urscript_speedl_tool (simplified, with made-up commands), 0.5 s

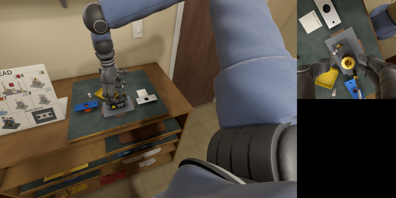R -176 467 510, 0 100 0, -19 0 -98, 59, tips 0 -41 177, 15 40 178, -15 40 178. Base. Camera 587, 0 70 71, 100 0 0

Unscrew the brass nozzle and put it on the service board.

speedl(in_tool([0.000, 0.001, 0.001, 0.00, 0.00, 0.00]), a=5)
rq_move(199)
set_thumb([0.000, 0.027, 0.000])
set_index([0.000, -0.028, 0.000])
set_middle([0.000, -0.028, 0.000])
set_base([0.000, 0.000, 0.000])
